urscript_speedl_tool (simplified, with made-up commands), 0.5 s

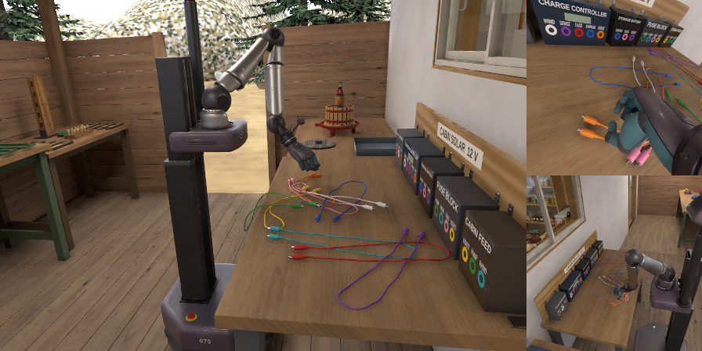R 173 466 1434, 28 94 19, 57 0 -82, 8, tips 18 31 106, 18 63 108, 6 44 74, -10 40 66, -21 39 60. Base. Camera 1309, -2 32 95, 100 5 0

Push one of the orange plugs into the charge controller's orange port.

speedl(in_tool([0.002, -0.005, 0.026, 0.00, 0.00, -0.01]), a=5)
rq_move(236)
set_thumb([0.000, 0.000, 0.000])
set_index([0.000, 0.000, 0.000])
set_middle([0.000, 0.000, 0.000])
set_ring([0.000, 0.000, 0.000])
set_little([0.000, 0.000, 0.000])
set_base([0.000, 0.000, 0.000])
